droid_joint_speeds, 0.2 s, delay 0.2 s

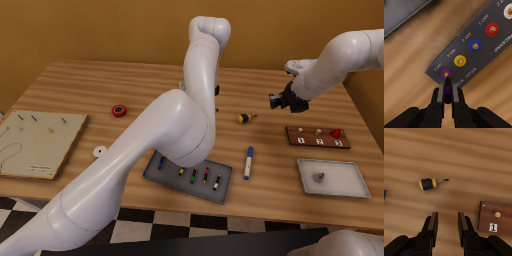R joints -13 6 -14 118 3 30 -2, 499 -330 192, 45 0 -89, 1 -100 0, 27. L joints 62 61 67 53 -53 91 -139, 542 -77 112, 0 1 -100, 82 57 0, 9. Camera 50 -4 670, 61 -4 -79, -7 -100 0

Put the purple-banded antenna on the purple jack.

[0.00, 0.00, 0.00, 0.00, 0.00, 0.00, 0.00, 0.68, 0.00, 0.00, 0.00, -0.01, 0.00, 0.01, -0.01, 0.93]
